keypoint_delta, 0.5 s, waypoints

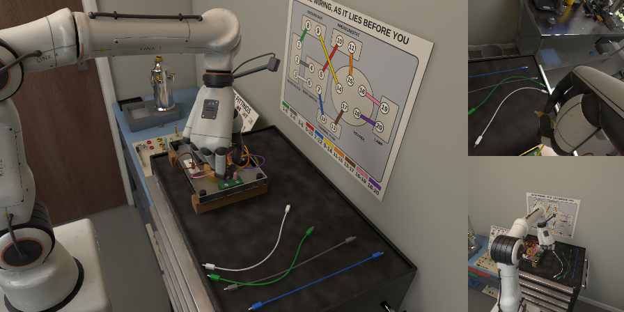R 1 542 674, 23 96 18, -36 26 -90, 0, tips 25 53 155, 26 78 156, 10 64 89, -15 61 80, -31 59 73. Base. Camera 740, 0 60 80, 100 0 0

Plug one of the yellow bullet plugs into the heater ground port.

R526606481477512455454505476t500506497i501494497m500500500r500500499l501500501 B500500500
